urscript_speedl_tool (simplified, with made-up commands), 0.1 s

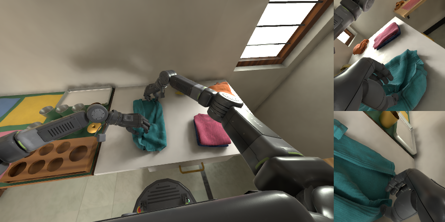R -92 522 530, 2 98 17, -99 0 14, 30, tips 15 24 124, 21 69 126, 4 70 125, -12 70 122, -28 71 109. L -126 510 281, 21 98 3, -96 21 -17, 30, tips 15 -24 124, 21 -70 126, 4 -69 125, -13 -70 122, -28 -71 109. Base. Head -8 48. Camera 1380, 1 77 64, 100 -1 0

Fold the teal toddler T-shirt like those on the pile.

right: speedl(in_tool([0.000, 0.000, 0.000, -0.07, 0.02, 0.01]), a=5)
right: rq_move(175)
right: set_thumb([0.000, 0.000, 0.000])
right: set_index([0.000, 0.000, 0.000])
right: set_middle([0.000, 0.000, 0.000])
right: set_ring([0.000, 0.000, 0.000])
right: set_little([0.000, 0.000, 0.000])
left: speedl(in_tool([0.001, 0.005, 0.001, -0.25, -0.03, 0.01]), a=5)
left: rq_move(175)
left: set_thumb([0.000, 0.000, 0.000])
left: set_index([0.000, 0.000, 0.000])
left: set_middle([0.000, 0.000, 0.000])
left: set_ring([0.000, 0.000, 0.000])
left: set_little([0.000, 0.000, 0.000])
set_base([0.000, 0.000, 0.00])
set_head([0.00, 0.00])
